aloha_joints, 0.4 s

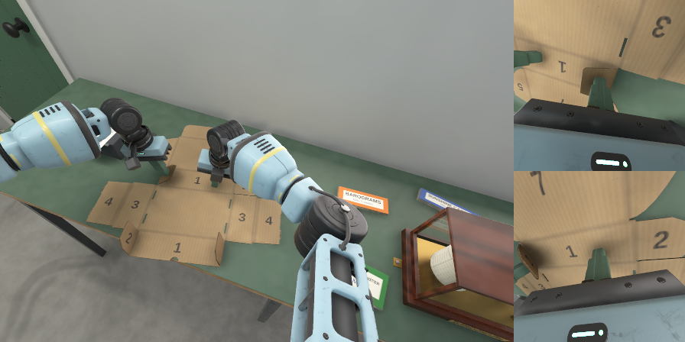R joints 74 21 -74 69 72 -77 -131, 547 -108 876, 3 20 -98, -8 -98 -20, 0. L joints 82 11 -83 56 85 -75 38, 561 42 902, -3 -24 -97, 9 97 -24, 0. Torso joints 505. Base. Camera 138 -201 1500, 59 -4 -80, 2 -100 6
[1.438, 0.194, -1.442, 0.981, 1.476, -1.304, 0.656, 0.00, 1.291, 0.372, -1.292, 1.202, 1.261, -1.342, -2.293, 0.00, 0.505, 0.000, 0.000, 0.000]

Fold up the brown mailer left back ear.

[1.422, 0.112, -1.482, 0.891, 1.420, -1.299, 0.671, 0.00, 1.318, 0.439, -1.284, 1.281, 1.271, -1.406, -2.279, 0.00, 0.505, 0.000, 0.000, 0.000]
